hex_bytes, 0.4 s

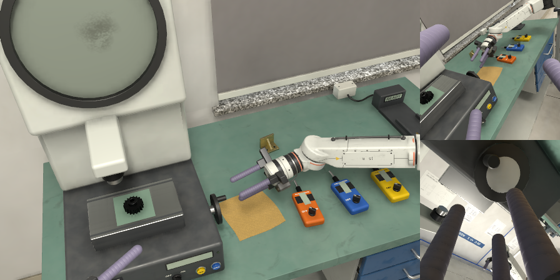R 19 913 815, -91 21 -35, 20 98 7, 55. L -151 669 395, 61 12 79, 79 6 -61, 116. Camera 1048, -5 66 75, 100 7 0

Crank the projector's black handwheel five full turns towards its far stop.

8FA9618D980080080085E8008007FF800800800000
